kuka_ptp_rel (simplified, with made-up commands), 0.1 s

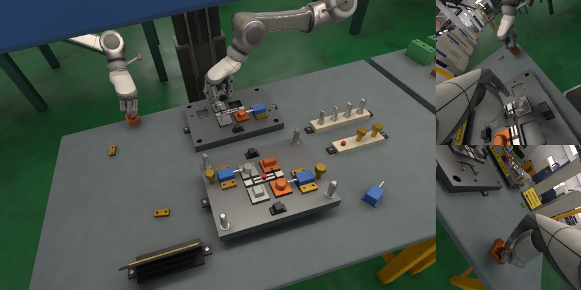R joints -7 74 -70 135 -31 -64 76, 292 -342 61, 7 -29 -95, 97 26 -1, 1, tips 17 38 133, 17 62 134, 7 49 68, -11 46 61. L joints 30 34 -73 128 34 -61 7, 368 -29 89, 0 -1 -100, -12 99 -1, 29, tips 13 -20 134, 16 -83 135, 7 -48 75, -11 -44 68. Torso joints 871. Base. Camera 1077 -161 643, -67 9 -74, 26 96 -11

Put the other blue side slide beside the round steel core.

R: PTP_REL {A1 1.62, A2 0.70, A3 -1.47, A4 -0.15, A5 -1.26, A6 4.78, A7 -3.22}
R: GRIP(0.0)
R: SET_thumb({thumb_x 0.0, thumb_y 2.2, thumb_z -1.0})
R: SET_index({index_x 0.4, index_y -2.2, index_z -1.1})
L: PTP_REL {A1 -0.27, A2 0.96, A3 1.87, A4 -0.12, A5 -0.21, A6 -0.22, A7 1.85}
L: GRIP(30.6)
